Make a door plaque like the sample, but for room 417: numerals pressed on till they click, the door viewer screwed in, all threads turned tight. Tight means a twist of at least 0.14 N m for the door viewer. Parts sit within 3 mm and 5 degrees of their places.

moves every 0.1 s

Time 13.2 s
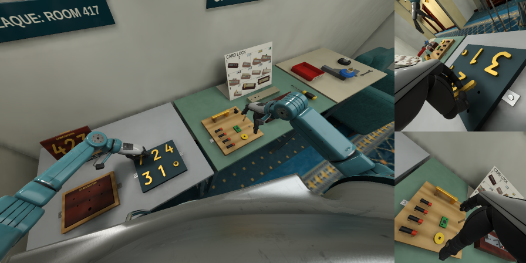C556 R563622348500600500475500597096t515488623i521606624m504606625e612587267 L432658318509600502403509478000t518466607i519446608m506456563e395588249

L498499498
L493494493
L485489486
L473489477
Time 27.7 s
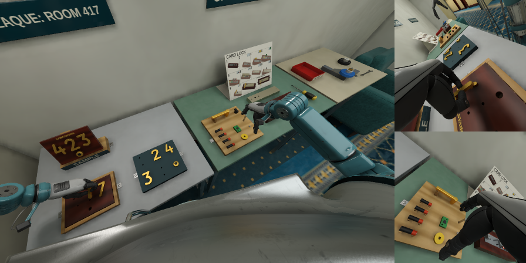C556 R563622348500600500475500597096t515488623i521606624m504606625e612587267 L386655279508599506417510446000t517466606i519445608m507455563e375570209

L483510493
hold
hold
hold
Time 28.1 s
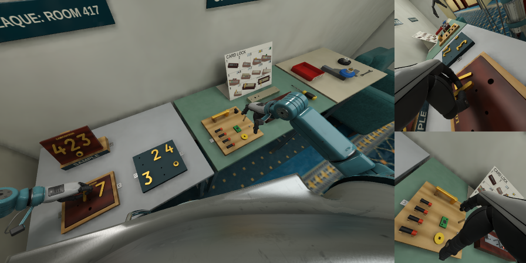C556 R563622348500600500475500597096t515488623i521606624m504606625e612587267 L380658276508599506417510446000t517466606i519445608m507455563e376572210

L500501500
L500503499
L500504499
L500505499
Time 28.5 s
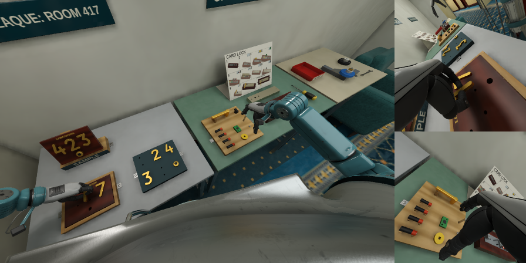C556 R563622348500600500475500597096t515488623i521606624m504606625e612587267 L380659276508600506417510446000t517466606i519445608m507455563e376573210

L500505499
L500505499
L500505500
L500505500
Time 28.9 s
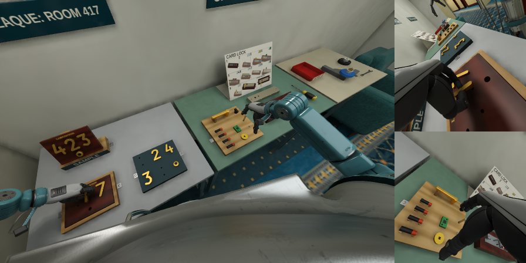C556 R563622348500600500475500597096t515488623i521606624m504606625e612587267 L380661276508600506417510446000t517466606i519445608m507455563e377575211

L501504501
L501502503
L501502502
L500502499
